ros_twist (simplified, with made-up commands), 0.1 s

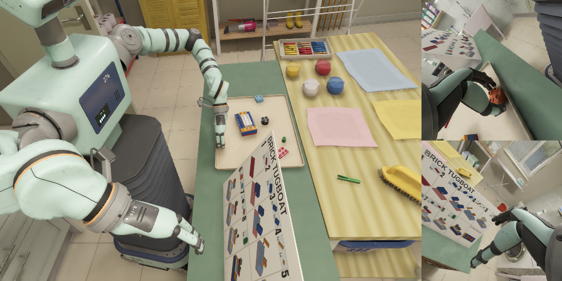R 429 -362 352, -1 0 -100, 100 0 -1, 81, tips 13 -10 103, 18 89 104, 3 90 105. L 390 144 24, 0 0 -100, -27 96 0, 41, tips 13 -12 104, 20 -66 105, 6 -66 105. Base. Camera 570 -483 748, -23 64 -74, 97 22 -11

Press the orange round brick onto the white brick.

right_twist: {linear: {x: 0.000, y: 0.000, z: 0.000}, angular: {x: 0.00, y: 0.00, z: 0.00}}
right_gripper: {position: 0.081}
right_thumb: {thumb_x: 0.000, thumb_y: 0.000, thumb_z: 0.000}
right_index: {index_x: 0.000, index_y: 0.000, index_z: 0.000}
right_middle: {middle_x: 0.000, middle_y: 0.000, middle_z: 0.000}
left_twist: {linear: {x: 0.000, y: 0.000, z: 0.000}, angular: {x: 0.00, y: 0.00, z: 0.00}}
left_gripper: {position: 0.035}
left_thumb: {thumb_x: 0.000, thumb_y: -0.025, thumb_z: 0.000}
left_index: {index_x: 0.000, index_y: 0.025, index_z: 0.000}
left_middle: {middle_x: 0.000, middle_y: 0.025, middle_z: 0.000}
cmd_vel: {linear: {x: 0.000, y: 0.000}, angular: {z: 0.00}}
